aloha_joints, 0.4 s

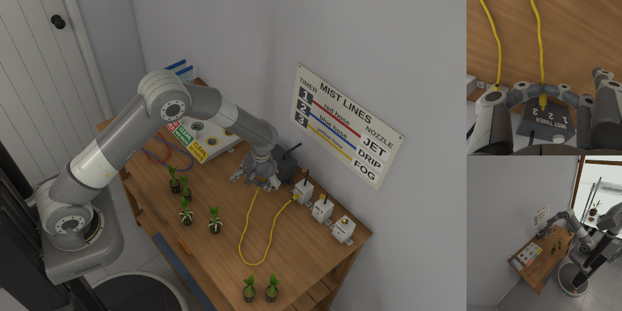R joints -5 46 1 94 -9 43 -133, 657 65 89, 5 4 -100, -59 81 0, 0, tips 0 -14 158, 30 98 176, 0 8 161, -30 95 176. Torso joints 876. Camera 240 -674 1258, 25 59 -77, 92 -39 0
[-0.086, 0.803, 0.011, 1.646, -0.156, 0.749, -2.328, 0.00, 0.000, -0.014, 0.158, 0.030, 0.098, 0.176, 0.000, 0.008, 0.161, -0.030, 0.095, 0.176, 0.876]

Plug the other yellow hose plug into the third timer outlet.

[-0.216, 0.967, -0.106, 1.439, -0.098, 0.867, -2.077, 0.00, 0.000, -0.006, 0.154, 0.030, 0.098, 0.176, 0.000, -0.006, 0.152, -0.030, 0.094, 0.176, 0.876]
